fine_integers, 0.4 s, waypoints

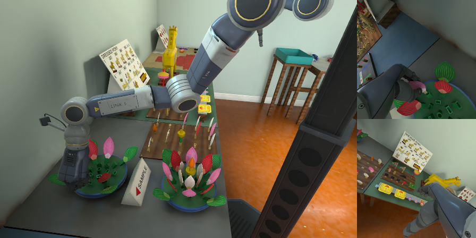R 362 -400 401, 0 0 -100, 91 42 0, 96, tips 15 -12 123, 21 106 124, 4 106 125, -13 107 122, -28 104 102. L 375 545 91, 20 -29 -94, 49 -80 35, 1, tips 16 -38 124, 24 -54 126, 7 -54 125, -10 -41 62, -21 -39 56. Base. Camera -132 666 604, 57 -63 -53, -72 -69 5
36183,-39981,40078,16872,26471,-20,9600,1497,-1205,12306,2111,10565,12424,396,10633,12532,-1254,10668,12163,-2814,10436,10223,37486,54550,9063,26870,7705,1591,100,1565,-3801,12428,2399,-5421,12563,661,-5381,12547,-986,-4109,6204,-2136,-3929,5632,0,0,0

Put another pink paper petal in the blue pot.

36182,-39999,40073,16875,26476,-4,9600,1492,-1200,12307,2112,10562,12425,393,10631,12533,-1256,10666,12164,-2815,10434,10224,37779,53883,8183,26888,7568,1771,0,1609,-4105,12338,2327,-5191,12456,632,-5237,12426,-993,-4123,6184,-2107,-3927,5625,-4,-5,-3
